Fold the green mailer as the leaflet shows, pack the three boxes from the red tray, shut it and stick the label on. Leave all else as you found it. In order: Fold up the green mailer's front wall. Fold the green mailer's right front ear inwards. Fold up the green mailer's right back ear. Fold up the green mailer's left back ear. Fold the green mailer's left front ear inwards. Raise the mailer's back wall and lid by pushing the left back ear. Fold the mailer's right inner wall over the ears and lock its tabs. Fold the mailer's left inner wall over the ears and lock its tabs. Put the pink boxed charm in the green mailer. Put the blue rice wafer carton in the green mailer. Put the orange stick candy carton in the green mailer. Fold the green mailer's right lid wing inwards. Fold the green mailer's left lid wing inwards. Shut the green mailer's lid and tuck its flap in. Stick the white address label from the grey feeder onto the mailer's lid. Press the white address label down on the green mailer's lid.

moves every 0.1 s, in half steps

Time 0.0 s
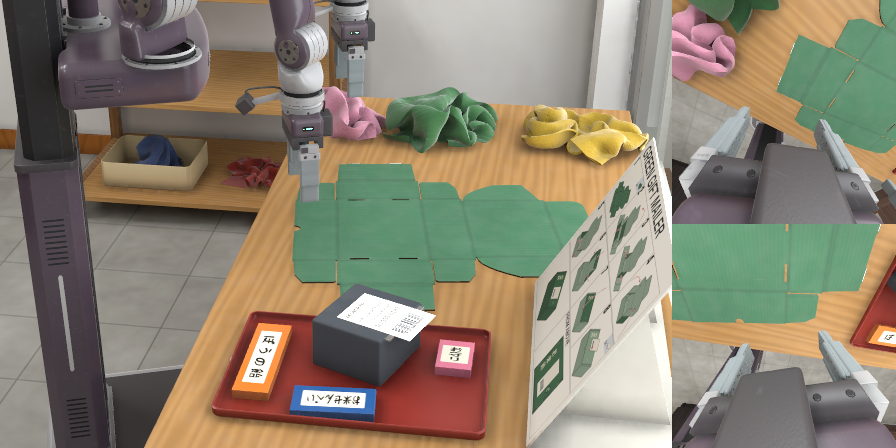C526 R490682662500600500523500403094e468559675 L508674754499600500522500403094e466562769

R497498501 L497498501
B501496497
B502485489
B504470479
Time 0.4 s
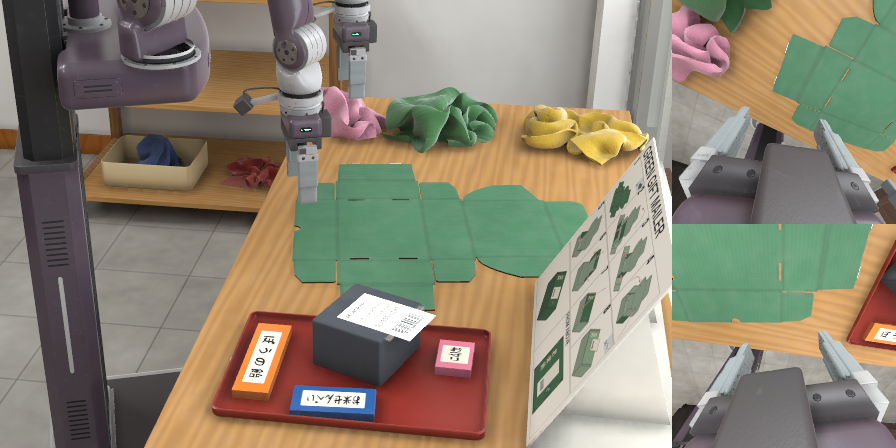C526 R489681658500600499521499402094e468560671 L509674750500600499520500402094e468562766

B506457470
B507448464
B506444461
B506445461
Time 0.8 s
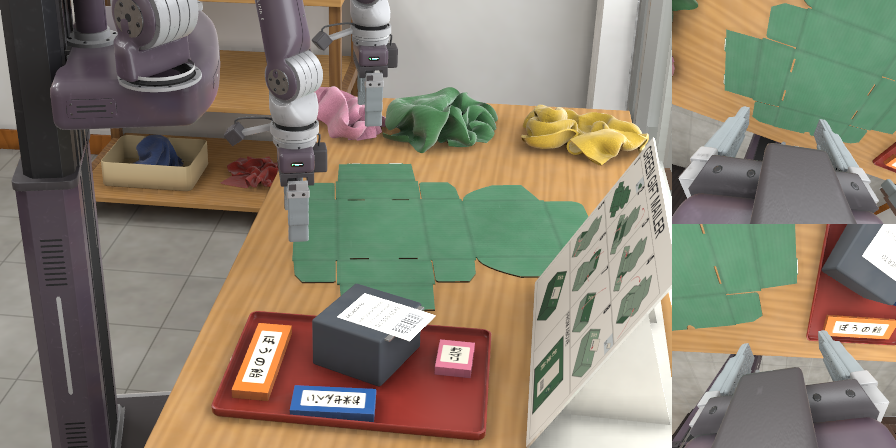C526 R488682626500600500510500400094e468560645 L518674715499600500509501400094e477562739

B506451464
B505461471
B503474481
B502488492
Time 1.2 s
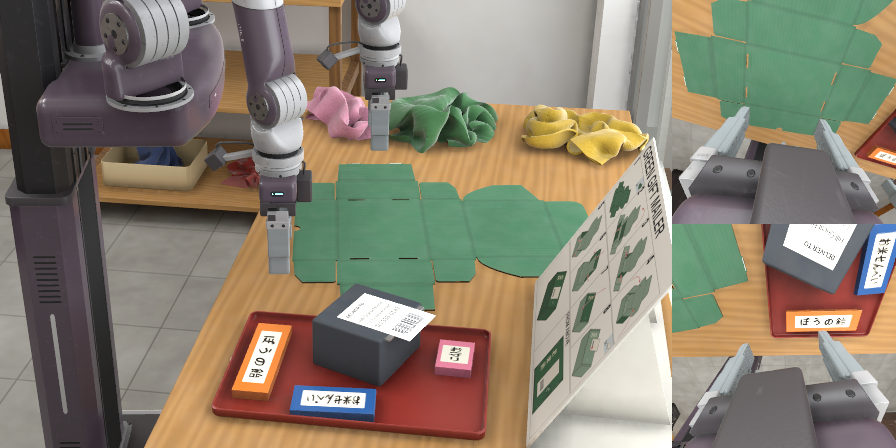C526 R484682605500600500502500400094e465559624 L520674692499600501502501400094e482562716

hold
hold
hold
hold
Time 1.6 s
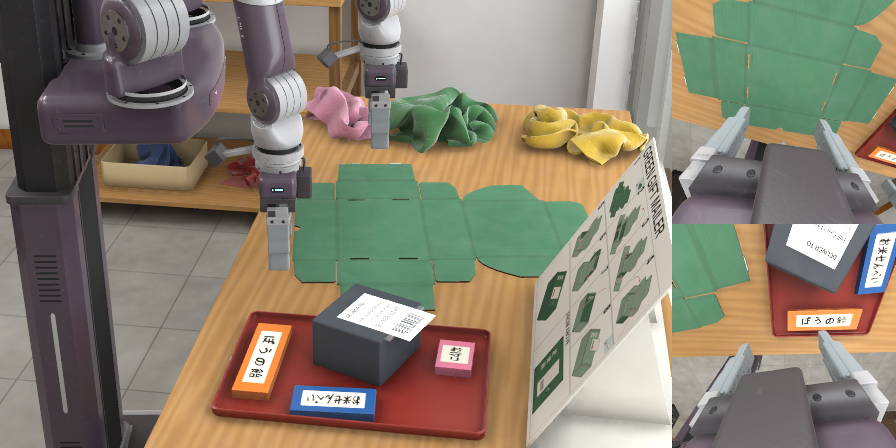C526 R484682607500600500502500400094e465559623 L520674694499600500502500400094e482562716

hold
hold
hold
hold
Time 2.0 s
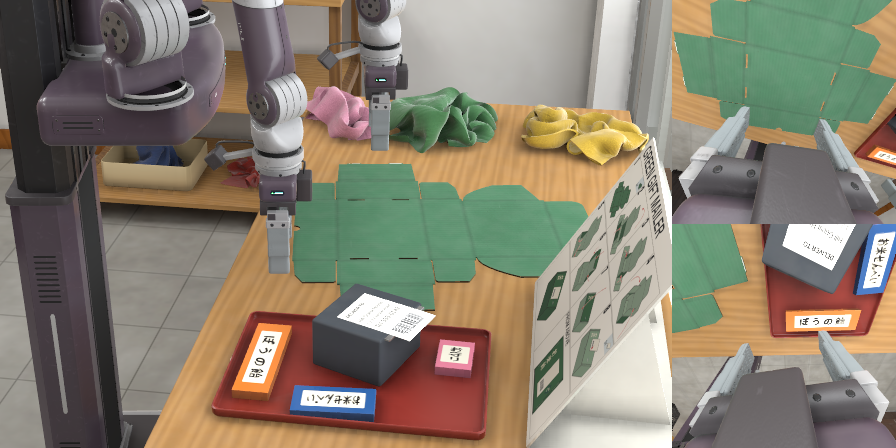C526 R484682606500600500502500400094e465559623 L520674693499600500502500400094e482562715

R497506552500472500460 L519542513
R497518596500444500460 L542586521
R496522617500432500460 L550606528
R497520620500430500460e521512568 L546608526499500497500e530550500
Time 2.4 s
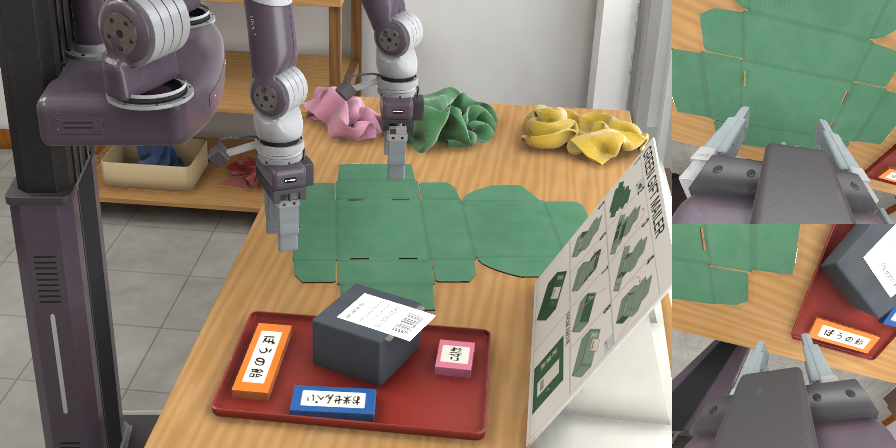C526 R483686625500600499541500409035e469560631 L528691697499600500502500400094e491575715

R495520619501430498460 L531610519
R491520618503432499481e504520582 L517606512e527556496
R491522618502432501500e513520585 L506568506
R493522618502432501500e549518593 Le502528501
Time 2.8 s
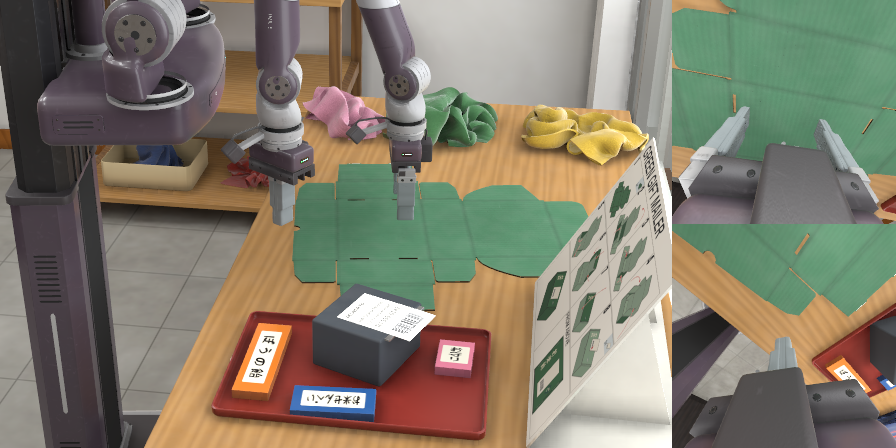C526 R482691651500600500580500440000e472564648 L532709699499600500502500400094e500591714

R494520616500432500500e543518602 L500502500
R497520615501432498500e519520606
R494526610503430499500e518526603 Le499500502
R496532598503434499500e511534592
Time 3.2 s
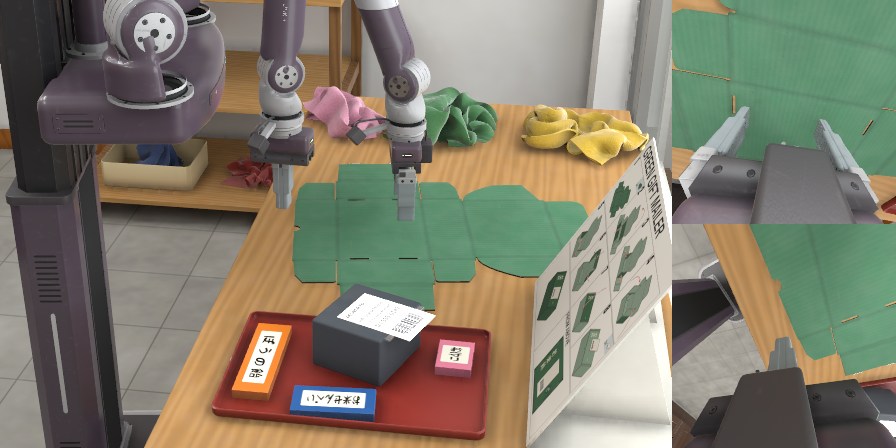C526 R481696675500600499599500487000e478568671 L532709699500600500502500400094e499592714

R496550566502456501500
R498562535502480501500
R499548515
R498526506503498499500
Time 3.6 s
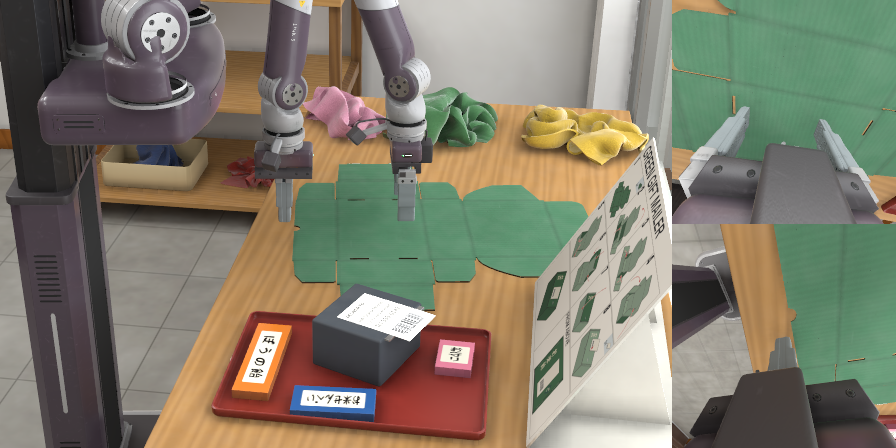C526 R481706682500600499600500501000e481579683 L532709699500600500502500400094e499592714

R497512503
hold
hold
R500500500
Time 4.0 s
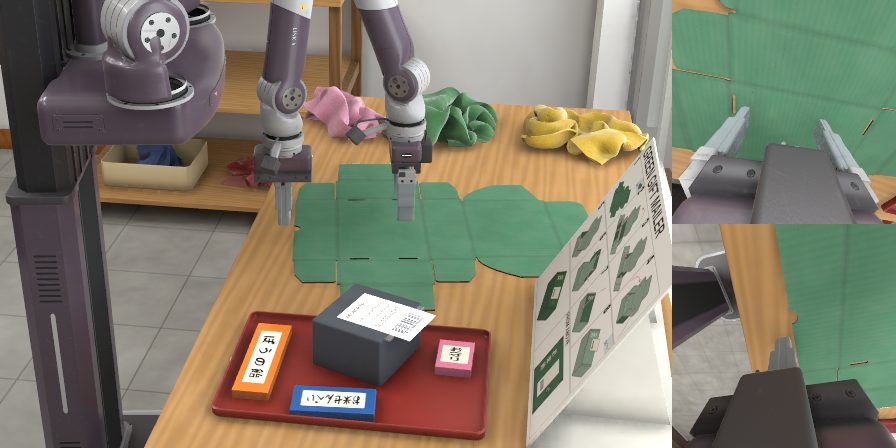C526 R481708683500600500600500501000e481581683 L532709699500600500502500400094e499592714

hold
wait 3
R497498501
R496498501 L497496501
hold
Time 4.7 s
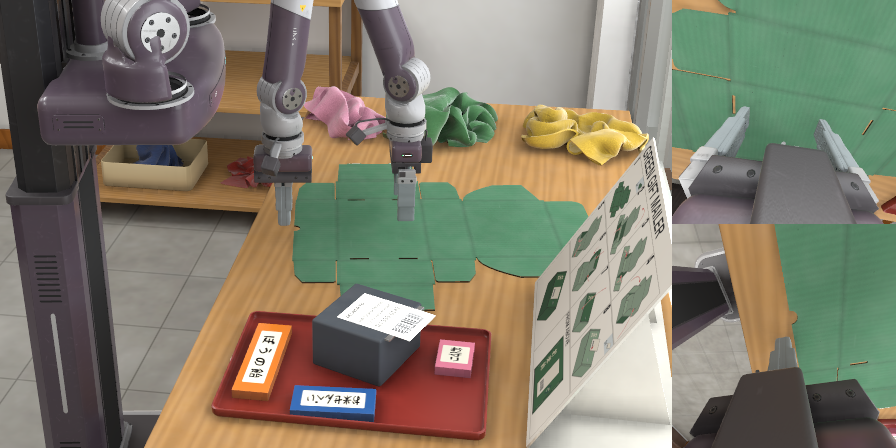C526 R481708683500600500600500501000e481581683 L532709699500600500502500400094e499592714

hold
hold
R497510501 L496512501
R497524503 L496526501
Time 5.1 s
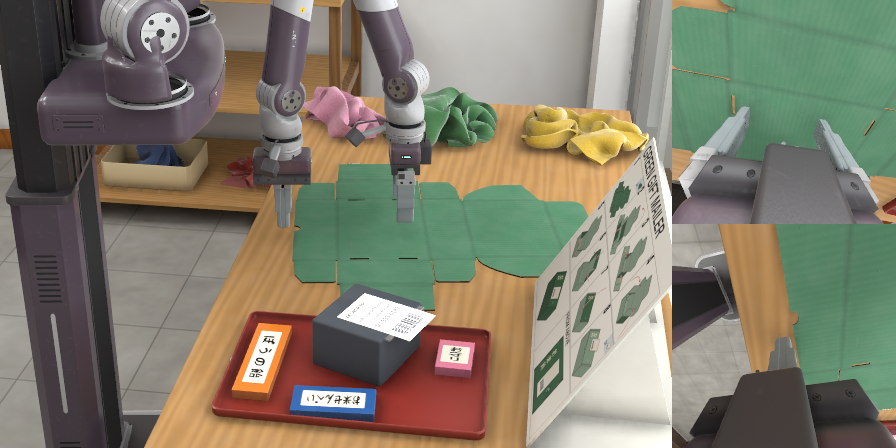C526 R481709683500600500600500501000e482582683 L532710699500600500502500400094e499593714

R497524503 L496526501
R497520501 L498520499
R498516499 L498518499
R500516500 L498514499
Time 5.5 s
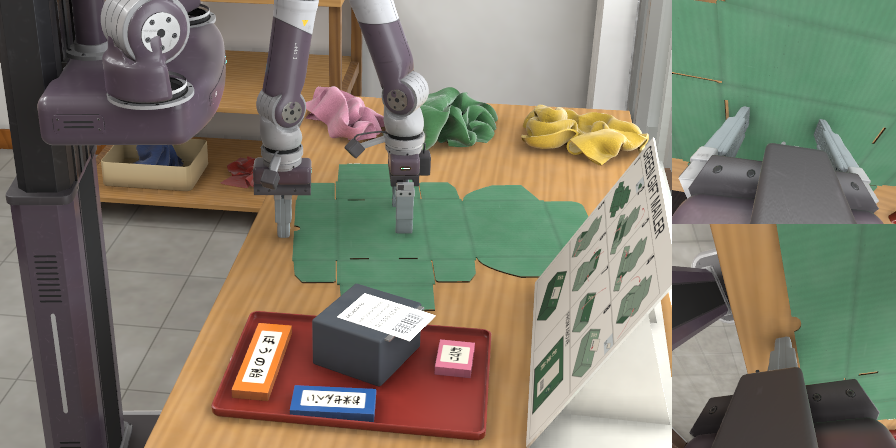C526 R481714683500600500600500501000e483587685 L531715699500600500502500400094e500597714

R510510501
R521502501
R521496501
R509494499 L497510501
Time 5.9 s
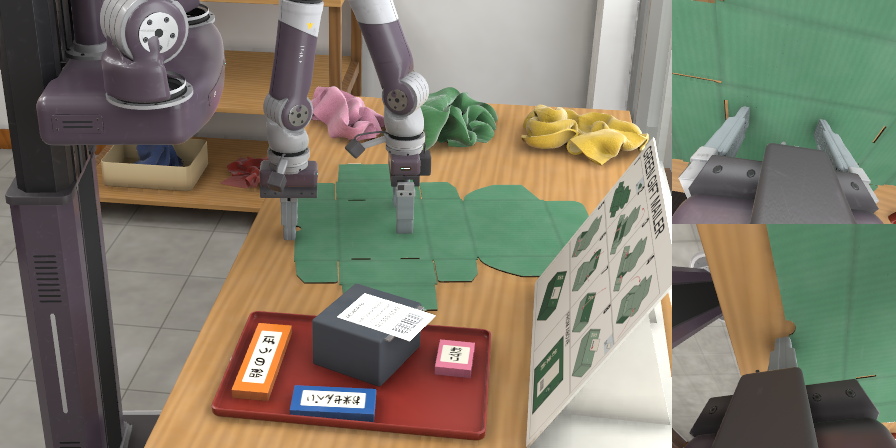C526 R483715683499600500600501502000e485588684 L532715699500600500502500400094e500597714

R506486502
R506478502
R509466503
R516458503
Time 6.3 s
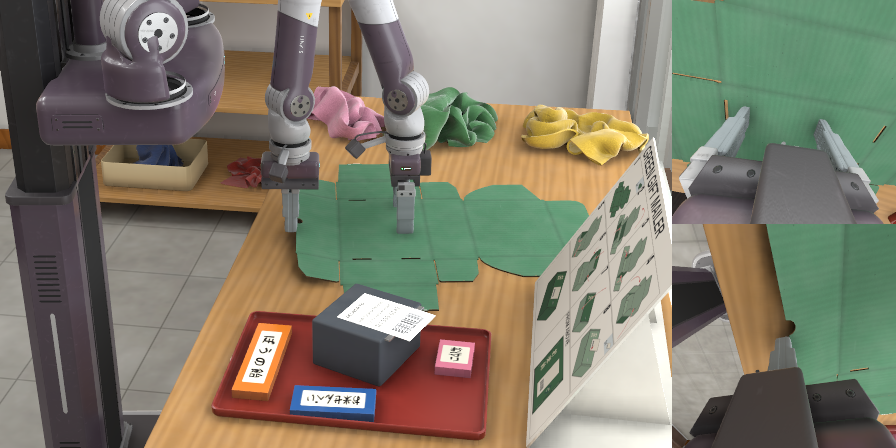C526 R484710683499600500600501502000e484584683 L532715699500600500502500400094e500597714

R527452503
R528456503
R492488504e503488510 Le499508502
R453528501
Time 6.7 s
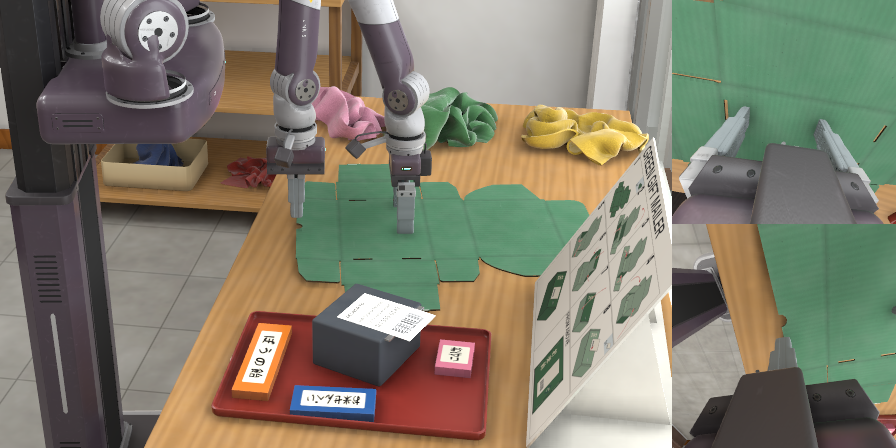C526 R486705683500600500600500502000e483578681 L532715699500600500502500400094e500597714

R458550500
R481552500
R496532501
R498510499
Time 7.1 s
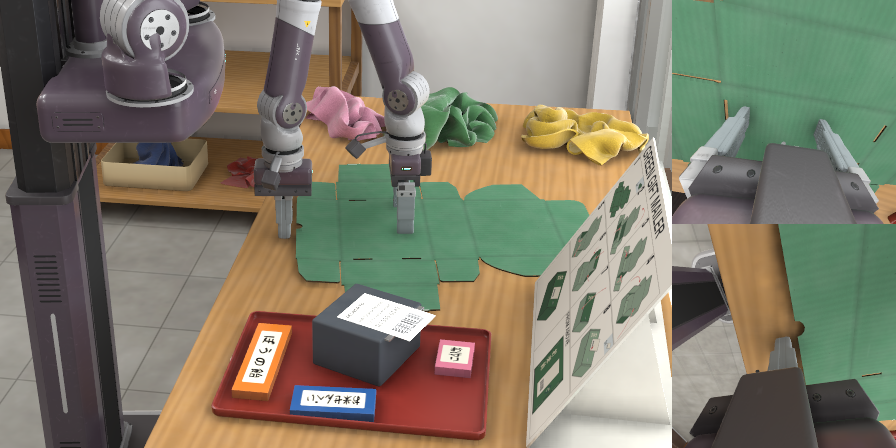C526 R481715683500600500600500501000e485588686 L532715699500600500502500400094e500598714

hold
hold
R503502497500498500500 L499512502
R508504494500496500500 L502514501500498500500
R518504496
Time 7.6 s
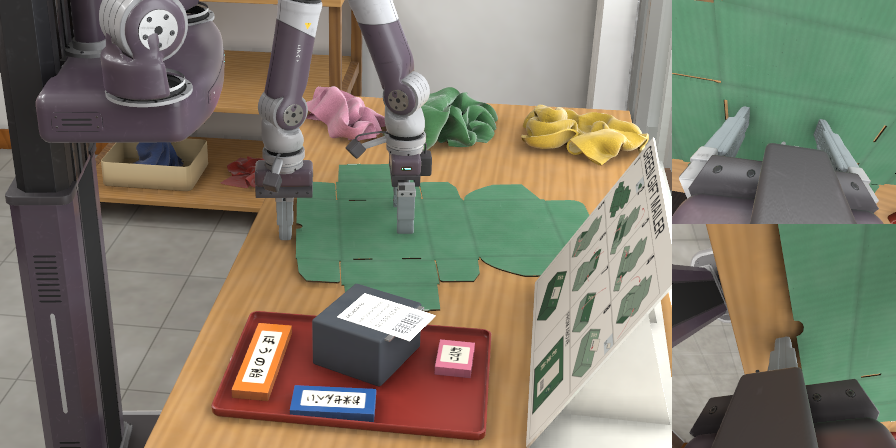C526 R481715682500600500600500503000e486589685 L532715699500600500502500400094e500598714

R526500498
R519498500
R510494501 L501514503500498500500
R508486503
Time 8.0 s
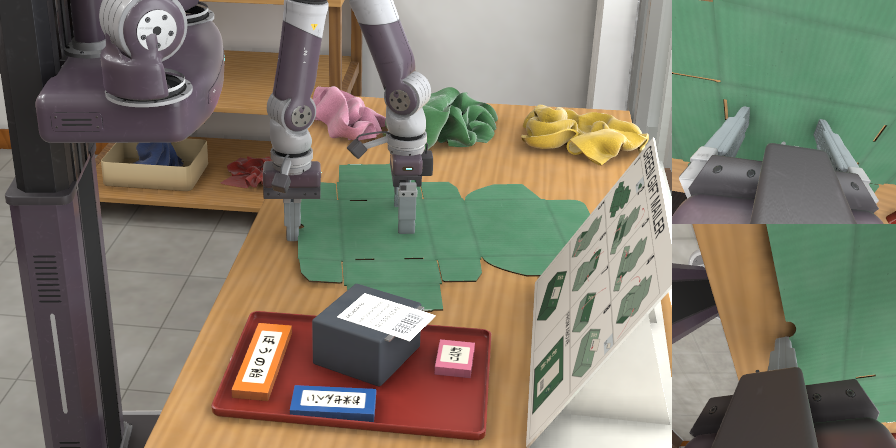C526 R484715682499600500600501503000e487588683 L532715699500600500503500400094e500598714

R508478503
R511468504
R516460503
R526454505
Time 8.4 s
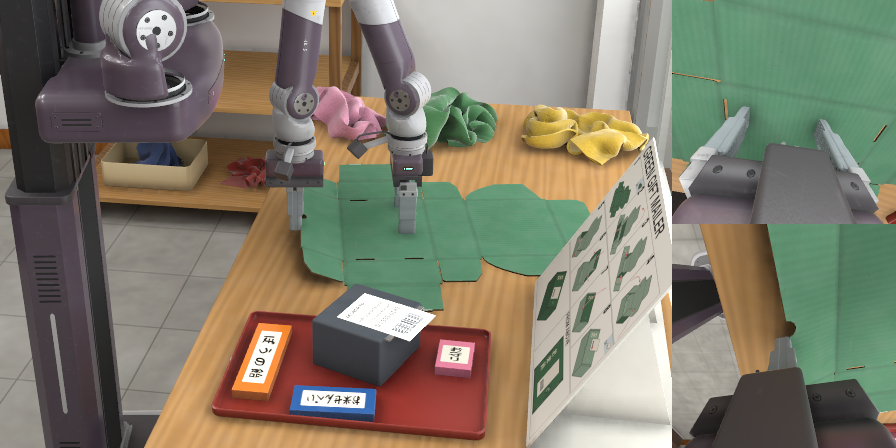C526 R486709682499600500600501503000e486582682 L532715699500600500503500400094e500598714

R527458503
R495490502
R457526502
R460544501
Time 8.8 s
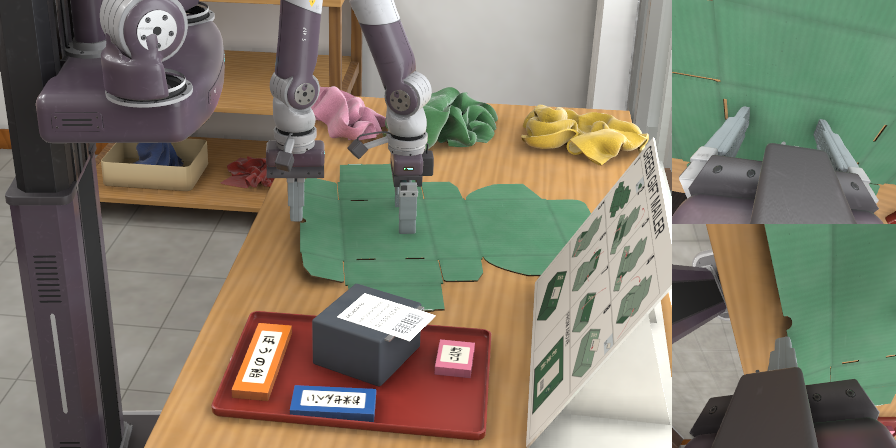C526 R484707682500600500600500503000e484580682 L533715699500600500503500400094e500598714

R483548500
R496534499
R500514500
hold
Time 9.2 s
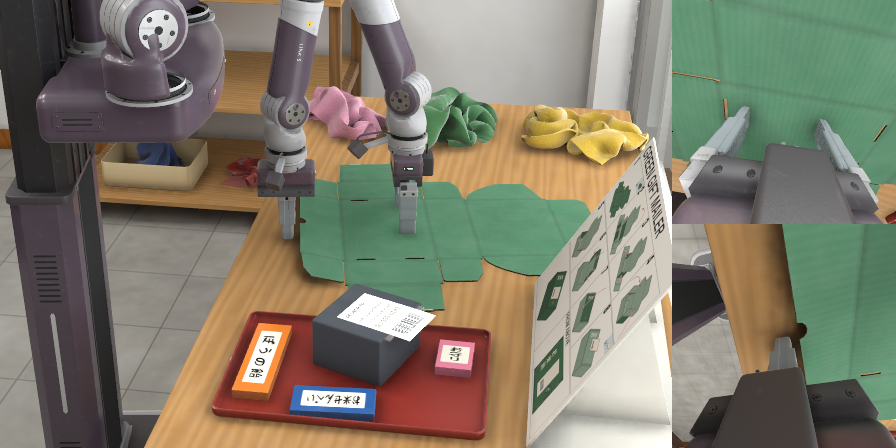C526 R482714682500600500600500503000e486588684 L533715699500600500503500400094e500598714

hold
hold
R513500500
R524496498500498500500
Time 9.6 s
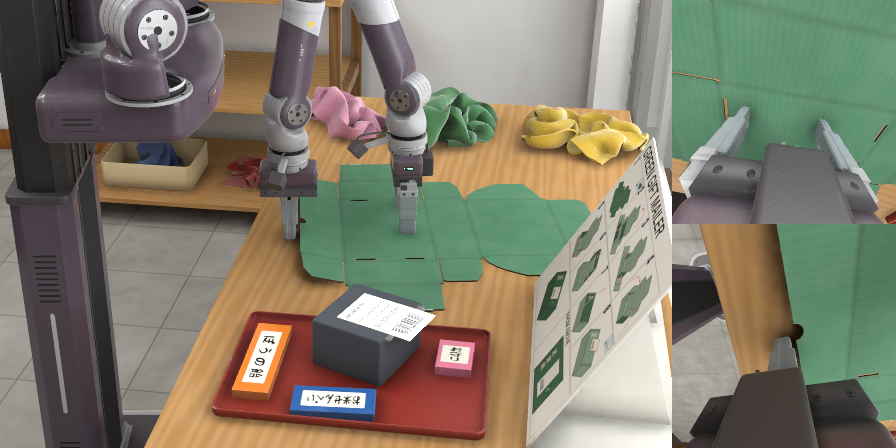C526 R484714682500600500600500503000e486588684 L533715699500600500503500400094e500598714

R524482498
R519466500
R527452503
R539448503
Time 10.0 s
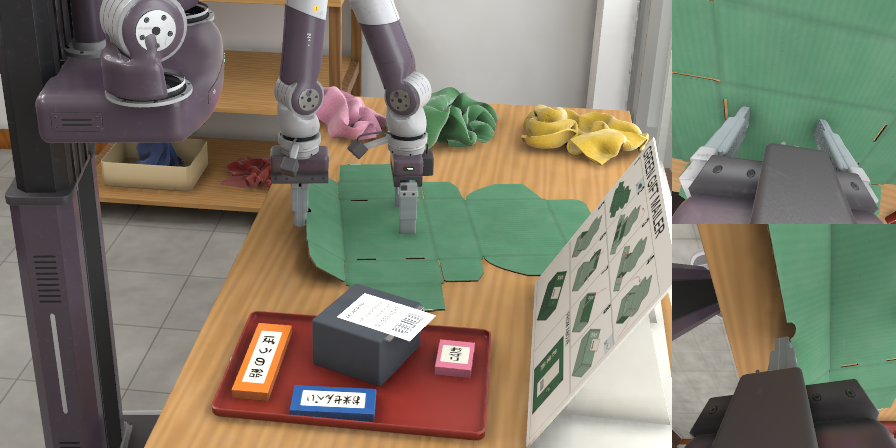C526 R489707682499600500600501504000e486581681 L533715699500600500503500400094e500598714

R551456505
R560468504
R554480502505500498500
R543494504511500498500e496502469 Le501510498
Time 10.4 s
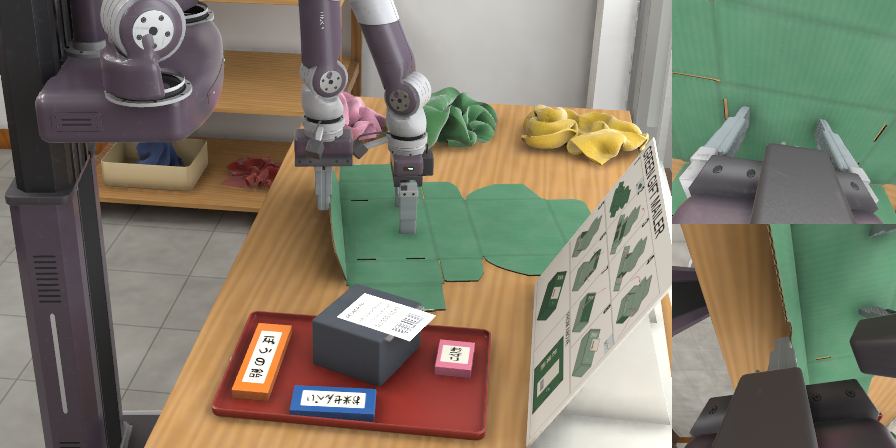C526 R498700682499600501600500505000e487575677 L533715699500600500503500400094e500598714

R534498505515502499500
R532496505515502499500
R533494503513500498500
R540498501517500500500
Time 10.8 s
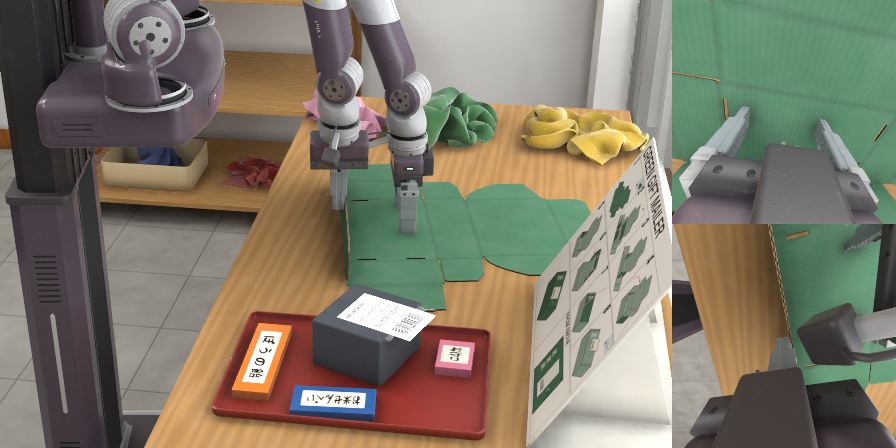C526 R505700683499599513600501504000e484577669 L533715699500600500503500400094e500598714

R550502502522500499500
R552510503520500498500
R546516503515500499500
R529512501
